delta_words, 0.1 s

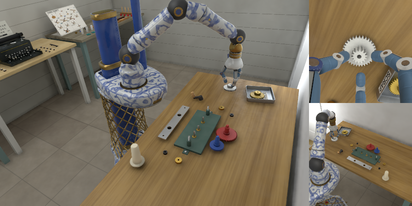R 378 618 1052, 0 100 0, 86 0 -51, 43, tips 0 -30 147, 25 14 147, -25 15 147. Base. Camera 1504, -5 57 82, 100 8 0

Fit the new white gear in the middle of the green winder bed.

R left 1 down 4 away 3 tipaway 0 open 1t500500500i499500500m500500500 B500500500
